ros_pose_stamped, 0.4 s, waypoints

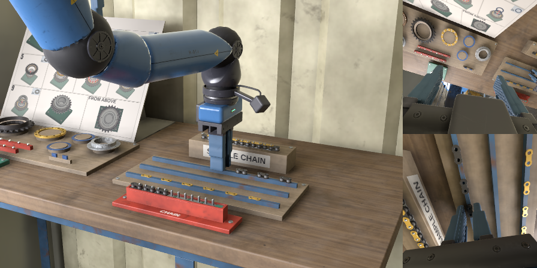R 536 -410 33, 0 -1 -100, -98 17 0, 16. L 616 -67 294, 0 0 -100, 0 -100 0, 94. Base. Camera -433 -676 420, 91 29 -31, 30 -95 0
right_pose: {position: {x: 0.5360, y: -0.4105, z: 0.0326}, orientation: {x: 0.643, y: -0.766, z: 0.003, w: 0.001}}
right_gripper: {position: 0.0157}
left_pose: {position: {x: 0.6160, y: -0.0671, z: 0.2938}, orientation: {x: -1.000, y: 0.000, z: 0.000, w: 0.000}}
left_gripper: {position: 0.0940}
base: {forward: 0.0000, left: 0.0000, turn_left: 0.000}

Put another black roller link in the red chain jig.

right_pose: {position: {x: 0.5357, y: -0.4104, z: 0.0329}, orientation: {x: 0.643, y: -0.766, z: 0.003, w: 0.000}}
right_gripper: {position: 0.0058}
left_pose: {position: {x: 0.6160, y: -0.0671, z: 0.2937}, orientation: {x: -1.000, y: 0.000, z: 0.000, w: 0.000}}
base: {forward: 0.0001, left: 0.0000, turn_left: 0.000}
